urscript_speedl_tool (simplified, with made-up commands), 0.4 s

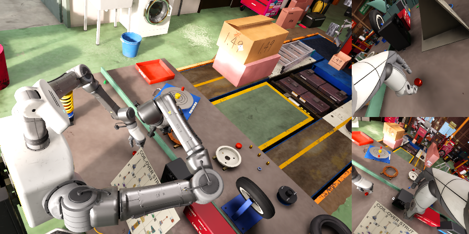R 112 895 830, -6 100 7, 79 0 62, 30, tips 14 19 122, 16 82 123, 7 47 80, -11 43 71. L 31 1313 1061, 0 100 0, -83 0 56, 24, tips 14 -23 134, 16 -79 135, 7 -47 80, -11 -44 71. Base. Camera 2171, 15 68 72, 98 -21 0

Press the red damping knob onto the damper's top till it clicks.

right: speedl(in_tool([0.000, 0.000, 0.000, 0.00, 0.00, 0.00]), a=5)
right: rq_move(180)
right: set_thumb([0.000, 0.000, 0.000])
right: set_index([0.000, 0.000, 0.000])
right: set_middle([0.000, 0.000, 0.000])
right: set_ring([0.000, 0.000, 0.000])
left: speedl(in_tool([0.000, -0.002, 0.073, 0.00, 0.00, 0.00]), a=5)
left: rq_move(196)
left: set_thumb([0.000, 0.000, 0.000])
left: set_index([0.000, 0.000, 0.000])
left: set_middle([0.000, 0.000, 0.000])
left: set_ring([0.000, 0.000, 0.000])
set_base([0.000, 0.000, 0.000])
